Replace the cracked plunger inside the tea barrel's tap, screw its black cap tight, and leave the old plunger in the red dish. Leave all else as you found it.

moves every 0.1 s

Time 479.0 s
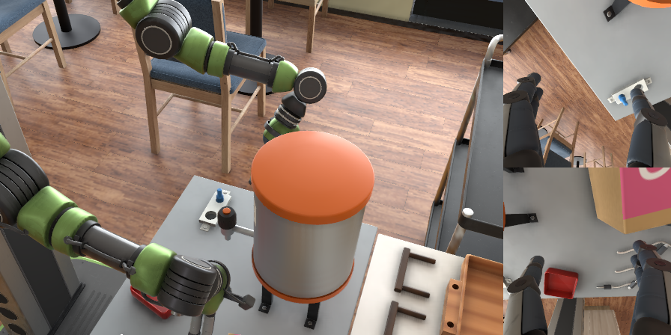C544 R484734383502600499468500405126t500425646i512574647m488574647e400664404 L519734488500600500413500451126t500575645i512426647m488426647e453654515

R499499500t500501500i500499500m500499500 L499499500t500499500i500501500m500501500
R496498503499498498500t500509500i500491500m500491500 L496499499499499499500t500491500i500509500m500509500
R491498506498496496500t500512500i500488500m500488500 L491500497497499498500t500488500i500512500m500512500
R483496513495490491500t500511500i500489500m500489500 L479501492494497496500t500489500i500511500m500511500
R475493520491484486500t500510499i500490499m500490499 L467501486491496493500t500489500i500511500m500511500
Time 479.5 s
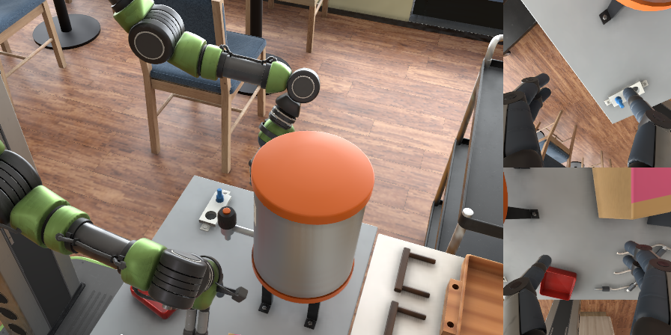C544 R481733385509599496475498403106t500438646i512561647m488561647e395666407 L516734485503600495414500449106t500562646i512439647m488439647e449657516

R468489527487477481500t500511500i500489500m500489500 L453499479487494489500t500489500i500511500m500511500
R465485532484472477500t500511500i500489500m500489500 L442497473484492486500t500489500i500511500m500511500
R466481534483469474500t500512500i500488500m500488500 L435493468482490484500t500489500i500511500m500511500
R469479534482468474500t500511500i500489500m500489500 L434490464481489483500t500489500i500511500m500511500
R474479532482469475500t500511500i500489500m500489500 L440485459480486482500t500489500i500511500m500511500
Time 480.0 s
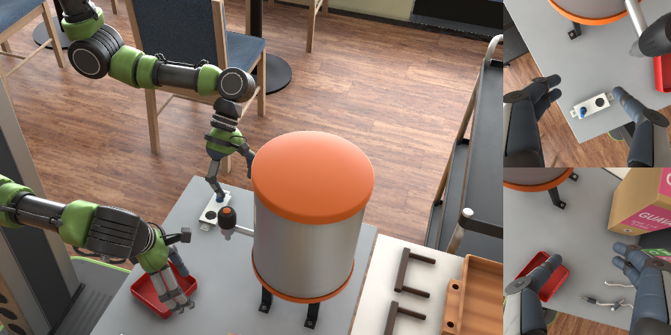C544 R467726399548586485514475404071t500455646i512544647m488544647e366674422 L491732472528593474422505437072t500545646i512456647m488456647e412673524

R478480528483472478500t500512500i500488500m500488500 L449481456479483481500t500494500i500505500m500505500
R484484523487477483500t500512500i500488500m500488500 L461479455479482482500t500491499i500507499m500507499
R488488516490484488500t500512500i500488500m500488500 L473479458480482484500t500497500i500504500m500504500
R493493510494490493500t500512500i500488500m500488500 L484482466484485487500t500491498i500508499m500508499
Rt500506500i500495500m500495500 L492487476488489491500t500478495i500517497m500517497
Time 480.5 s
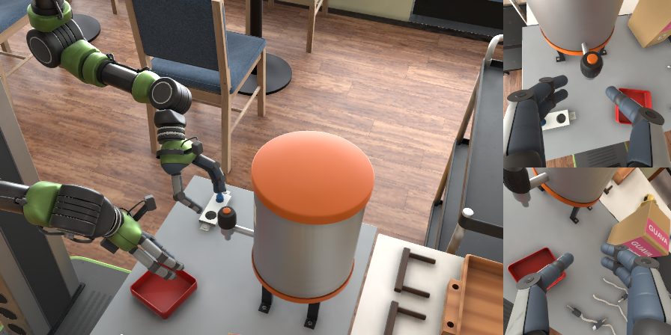C544 R462719407569571488532455417036t500473646i512526647m488526647e348674428 L477723454556573462442502418051t500534645i512466646m488466646e385674535

Rt500511497i500492498m500492498 L498492486492493494500t500501500i500501500m500501500
Rt500505500i500496500m500496500 Li500495501m500495501
Rt500508497i500493498m500493498 L500499498t500512502
Rt500518492i500485495m500485495
Rt500503499i500497499m500497499
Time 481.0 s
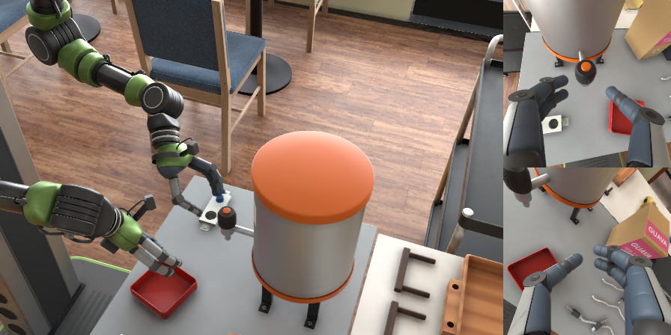C544 R462720407570571489533454417008t500489641i512514644m488514644e348674429 L478722451561569461446500416055t500537645i512464647m488464647e384673538

Rt500509497i500493498m500493498
R499499501t500489505i500507503m500507503
hold
L498499501
hold
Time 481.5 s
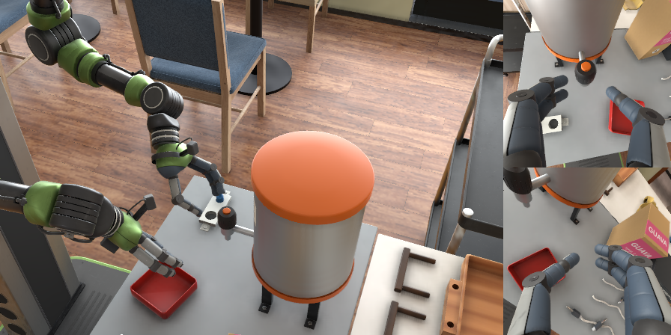C544 R462719407570571489533455417023t500480645i512520646m488520646e348674429 L477722451561569461446500416056t500537645i512464647m488464647e383673538

hold
L499499500
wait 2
L502501499
L505504498
L511509495
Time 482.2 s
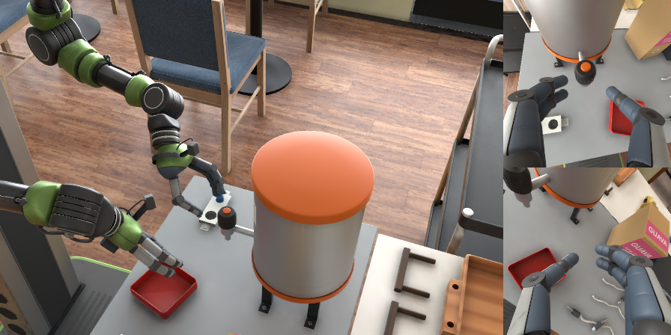C544 R462719407570571489533455417024t500479645i512520646m488520646e348674429 L478722451561569461446500416056t500537645i512464647m488464647e384673537

L516513492
L519516490
L520515490t500496500i500504500m500504500
L516512492t500495500i500505500m500505500
L510509495i500505500m500505500
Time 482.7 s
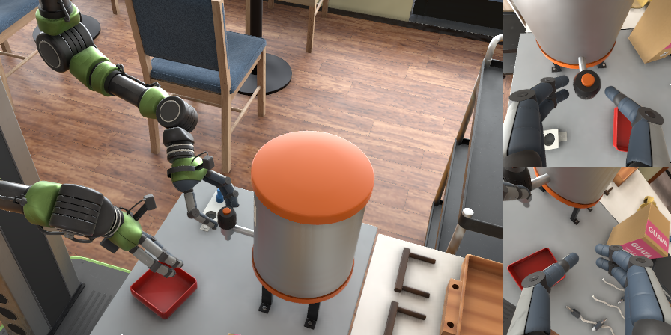C544 R462719407570571489533455417024t500479645i512520646m488520646e348674429 L486729446561569461446500416050t500534645i512467647m488467647e392674531

L504504497t500495500i500505500m500505500
L501501499t500495500i500505500m500505500
Li500505500m500505500
Lt500495500i500505500m500505500
Lt500495500i500505500m500505500
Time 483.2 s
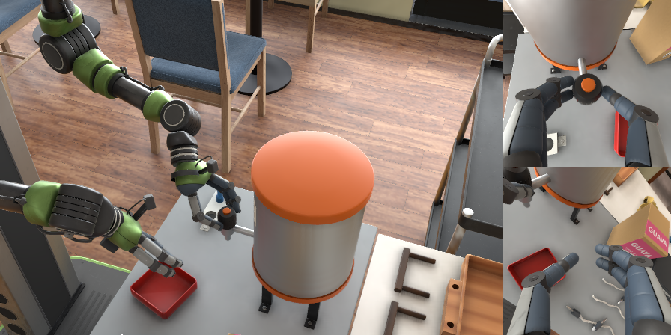C544 R462719407570571489533455417024t500479645i512520646m488520646e348674429 L488730446561569461446500416037t500528645i512474647m488473647e393675530

Lt500501500i500505500m500501500
L499499500500497500500t500489497i500509498m500509498
L499500499500491500500t500476491i500518494m500519494
L498500499501483500500t500466484i500525490m500526490
L498500499501476500500t500468485i500525490
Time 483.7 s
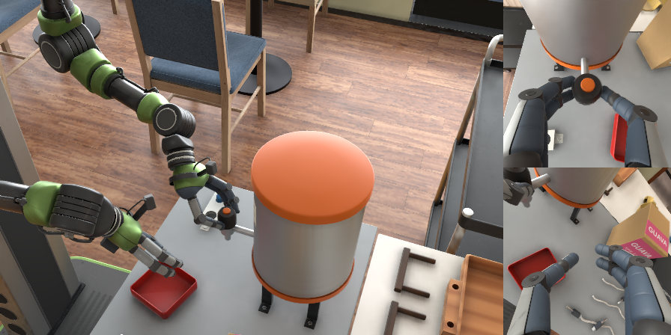C544 R462719407570571489533455417024t500479645i512520646m488520646e348674429 L487730445565570470457501410032t500525644i512475647m488475646e393674531

L498500499500471500500i500527490m500527490
L499499499499470500500i500527489
L499499499498475500500
L499499499498482499500t500475490i500522492m500522492
L499498500499489499500t500490497i500509498m500509498
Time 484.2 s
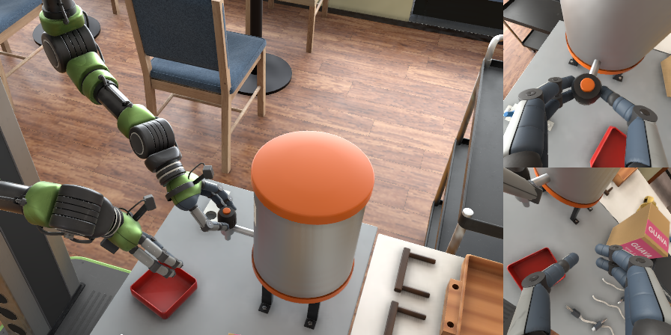C544 R462720407570571489533455417024t500479645i512520646m488520646e348674429 L487730445572570494492500400032t500525644i512475647m488475646e394675531

L498497500t500501500i500499500m500499500
L488498496500501500500t500502500i500498500m500498500
L478499493500505500500i500498500
L478500508500507500500
L488500526500508500500t500499500
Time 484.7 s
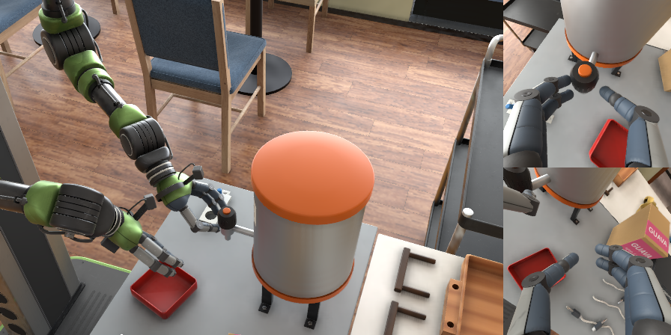C544 R462719407570571489533455417024t500479645i512520646m488520646e348674429 L482730446572569492489501401038t500527644i512470648m488473647e393674533

L506499520499508500500i500505499
L522499501499508500500t500501501i500500499m500499500
L534499493500507500500
L542499498500507499500t500500501
L532500487500507500500
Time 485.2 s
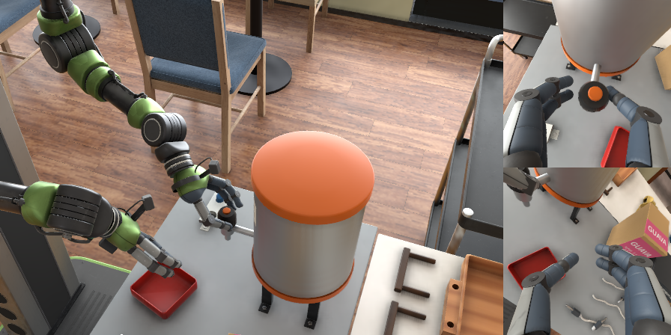C544 R462719407570571489533455417024t500479645i512520646m488520646e348674429 L492729447570569483477500403044t500533646i512471646m488472647e393674531

L514500470500508500500t500493499
L489499479500508500500
L470498503500508500500t500499500
L456499516500508500500t500501500
L450499513500507500500
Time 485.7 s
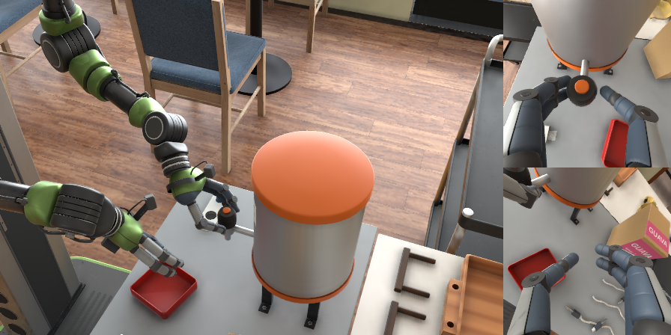C544 R462719408570571489533455417024t500479645i512520646m488520646e348673429 L485729444568569475465500406044t500528645i512466647m488468647e393674531

L471499519500506500500i500502500m500507499
L500499530i500508499m500503499
R500500499 L522499518m500501500
L528500495
L532500486
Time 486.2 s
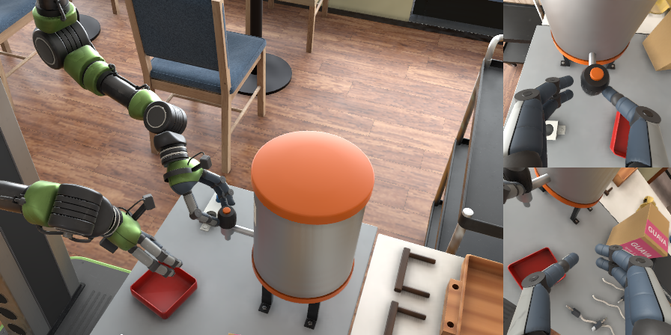C544 R462719407570571488533454417024t500479645i512520646m488520646e348674429 L486729448566570472460500408043t500532645i512472647m488472647e389674534

L538499491t500498501
L527500483
L508500469t500493500
L486499480500500500500
L471498505t500499499
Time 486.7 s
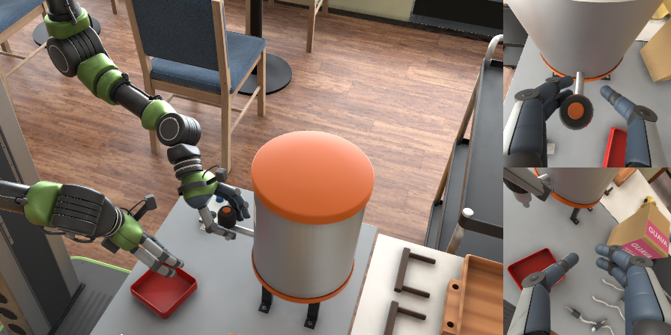C544 R463720407569571489533455417024t500479645i512520646m488520646e348674429 L492729440566570472461500408040t500528646i512472647m488470647e398675527

L458499518t500501500
L451499514
L470499519t500501500m500507498
L499499529
L521499517i500506499m500501500
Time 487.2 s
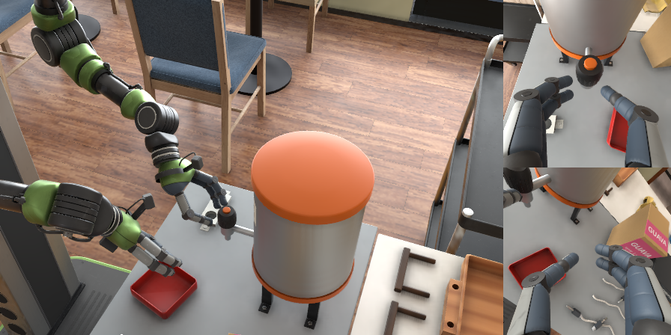C544 R462719408570571488533454417024t500479645i512520646m488520646e348674429 L482729450566569472461500408040t500529646i512471647m488473646e387674536

L528500495i500501500
L533500486m500499500
L538499491
L525499485t500495500
L504499473t500493499
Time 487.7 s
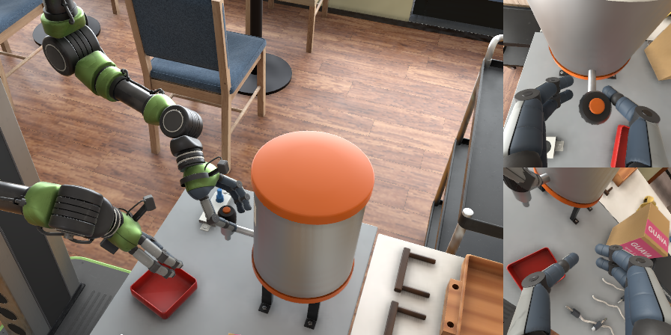C544 R462720407570571489533455417024t500479645i512520646m488520646e348674429 L494729444566570472461500408041t500530646i512472647m488472646e396675529

L484498484
L475498507t500499500
L479499518t500501500
L487500514
Lm500503500
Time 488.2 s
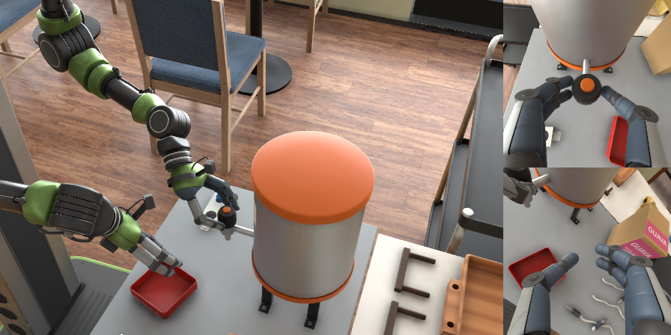C544 R462719408570571488533454417024t500479645i512520646m488520646e348674429 L487729446566569472461500408040t500529645i512472647m488471646e392674532

Lm500501500
L500500500
L498499500
L487500499
L476500500499500500500
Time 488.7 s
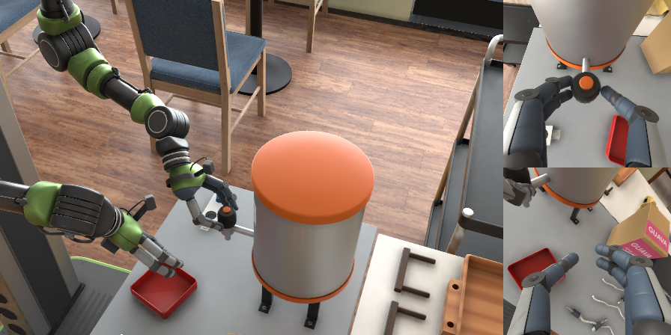C544 R462719407570571489533455417024t500479645i512520646m488520646e348674429 L486729445566570472461500408041t500529645i512469647m488471646e392674532

L480500514
L493500528
L511500518i500504499
L523499495
L535499484
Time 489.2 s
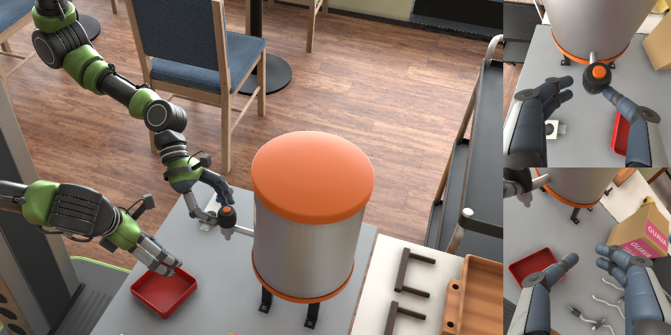C544 R462719407570571488533454417024t500479645i512520646m488520646e348674429 L486729449566570471460499408044t500533646i512472646m488471646e388674534

L544498488
L533500478t500493500
L510500465t500492499
L483499477
L466498505t500499500
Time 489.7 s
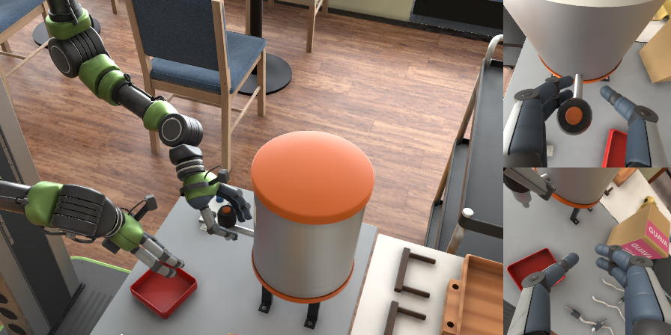C544 R463720407569571489533455417024t500479645i512520646m488520646e348674429 L493729439566570472461500408039t500528645i512472646m488471647e399674526

L452498519t500501500
L447499516
L468499522m500509498
L499499532i500511498m500505499
L524499520i500506499m500501500
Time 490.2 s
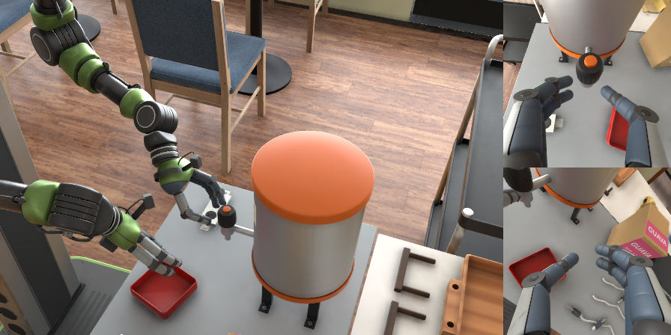C544 R462719408570571488533454417024t500479645i512520646m488520646e348674429 L481729451566569471461500408040t500529645i512472646m488472646e387674537

L532500496i500501500
L538500485
L543499489
L531500479t500494500
L508500465t500492499
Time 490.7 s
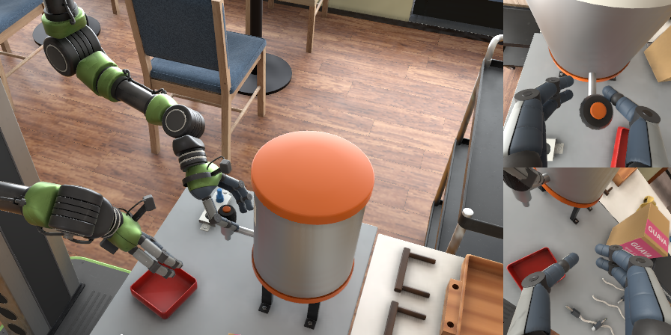C544 R462720407570571489533455417024t500479645i512520646m488520646e348674429 L496729444566570471461499408041t500531646i512472646m488472646e397675528

L482499477t500496499
L466498504t500499500
L453498519t500501500
L447499516
L467500523m500509498
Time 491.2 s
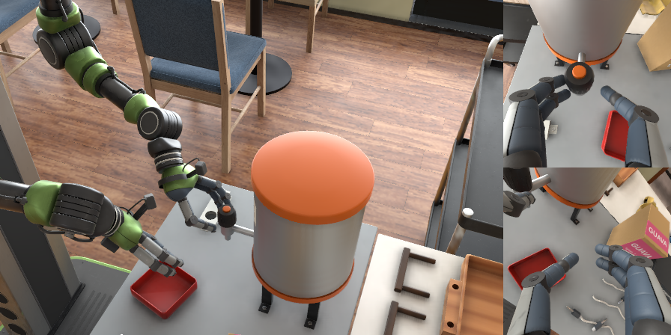C544 R462719408570571488533454417024t500479645i512520646m488520646e348673429 L480729445566569472461500408045t500529645i512464648m488470647e390674534

L499499533i500511498m500505499
L524499520i500506499m500501500
L532500495i500502500
L537500485
L543499489i500499500
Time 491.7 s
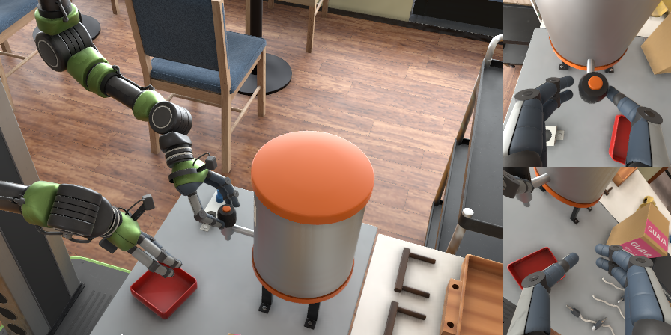C544 R462719407570571488533455417024t500479645i512520646m488520646e348674429 L490728447566569471460499408046t500535646i512472646m488472646e391674532

L531500480t500494500i500499500
L508500465t500492500
L482499477t500496500
L466498504t500499500
L453498519t500501500
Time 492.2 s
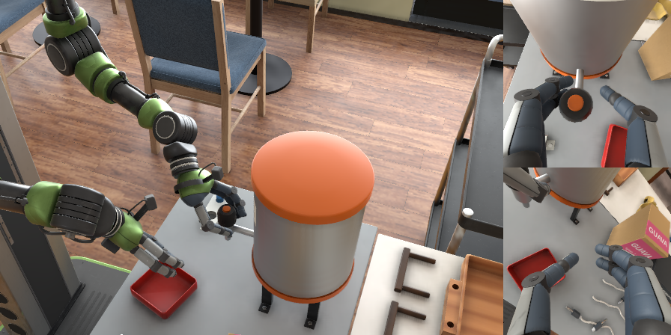C544 R463720407570571489533455417024t500479645i512520646m488520646e348674429 L490729442566569472461500408042t500528646i512472646m488465648e396675528

L447499516
L467499523t500501500m500509499
L499499533i500511499
L524499520m500502500
L532500495i500502500
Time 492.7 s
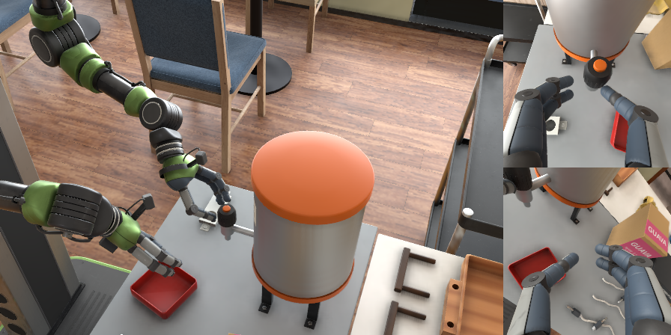C544 R462719407570571488533454417024t500479645i512520646m488520646e348674429 L484728451566569471461499408040t500529646i512472647m488472647e386674536

L538500485m500499500
L543499489i500499500
L530500480t500494499
L506500465t500493499
L482499477
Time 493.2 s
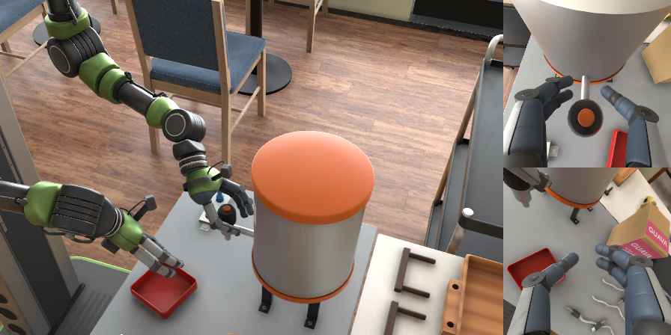C544 R463720407569571489533455417024t500479645i512520646m488520646e348674429 L495728440566570472461499408040t500529645i512472647m488472647e399675526

L466498504t500499500
L453499519t500501500
L448499515m500505499
L469499520m500509498
L502499528i500510498m500505499
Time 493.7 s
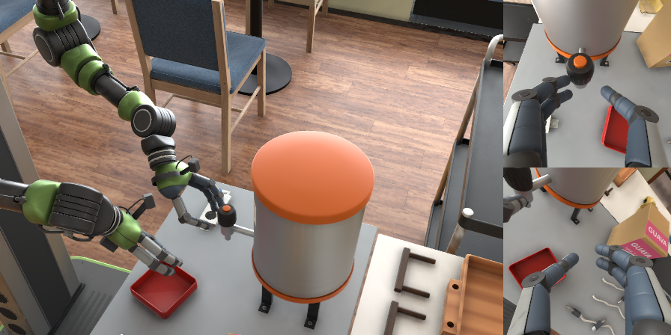C544 R462719408570571488533454417024t500479645i512520646m488520646e348674429 L479728447566569472461500408041t500529645i512469647m488472646e388674536

L524499515i500506499m500501500
L527500492500499500500t500497500m500502500
L518500482501497500500t500495500i500504500m500504500
L509500487500493500500t500499500i500504500
L502499496500493500500t500501500i500504501m500504501
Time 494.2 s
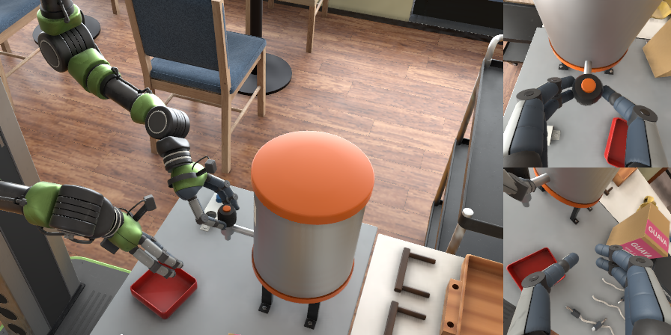C544 R462720407570571489533455417024t500479645i512520646m488520646e348674429 L488728445567570475465500406037t500528646i512475646m488474646e392674532

L498499499500493500500t500495498i500502499m500504499
L498499500500491500500t500480494i500511497m500514496
L498499499500487500500t500469487i500521492m500523491
L498498498500483500500t500468486i500524491m500526490
L498496498500482500500t500468485i500524490m500527489
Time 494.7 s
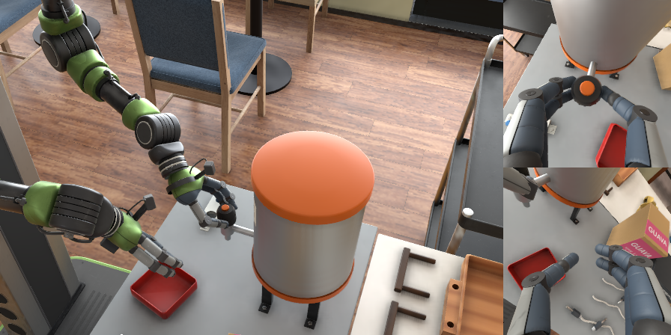C544 R462719407570571489533455417024t500479645i512520646m488520646e348674429 L488728445570570488483500401032t500525644i512477646m488475646e393674532

L498495499499485499500t500469486m500528489
L498494499499490499500
Li500524491
L499498500500498500500
hold
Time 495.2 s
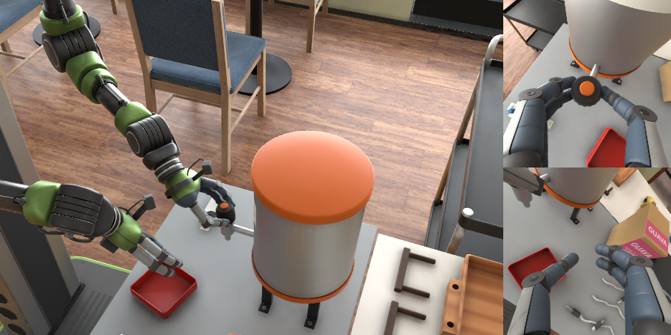C544 R462719407570571489533455417024t500479645i512520646m488520646e348674429 L487727445572569496495500400031t500525644i512477646m488475646e394675531

hold
hold
L499495501
R499499502 L499489502
R501499507500498499500 L501481505500501500500
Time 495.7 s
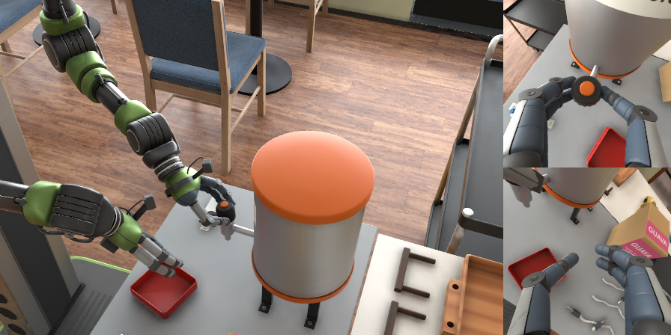C544 R462719408570571489533455417024t500479645i512520646m488520646e348674429 L488725445572570496495500400031t500525644i512477646m488475646e394675531

R505498515500496499500 L503474510501502501500
R510496529500492500500 L508470519502505502500
R515494543501489500500 L513470530503508502500
R521494556501485500500 L517475542504513502500
R524495563501483500500 L519482550503516503500
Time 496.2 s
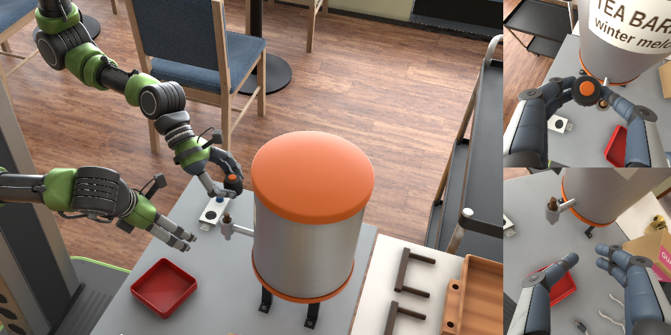C544 R469718424571571500545455423024t500479645i512520646m488520646e351674426 L493713457569572491483503402031t500525644i512477646m488475646e391674533

R525497562500484500500 L519488556501520502500
R523498555500486499500 L518494559499523500500
R519500541500490499500 L516497556497523498500
R513501528500493500500 L513499550496521497500
R507501514 L509499539496516497500
